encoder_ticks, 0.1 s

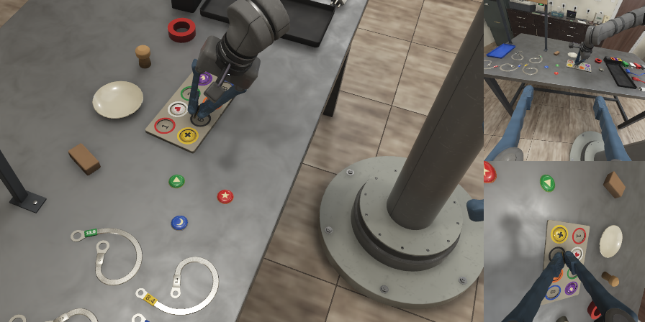R joints 71 40 -99 97 78 -98 55, 568 -275 40, 28 -32 -90, 60 -68 43, 3. L joints 35 83 -59 131 116 -21 140, 430 184 232, 41 -79 -46, -88 -47 1, 124. Camera 920 271 776, -37 -44 -82, -77 63 1
2851,2504,926,3150,2933,937,2678,3,2449,2993,1372,3539,3371,1804,3636,124

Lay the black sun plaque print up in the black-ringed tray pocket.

2845,2501,925,3139,2924,947,2670,0,2449,2993,1372,3539,3371,1804,3636,124
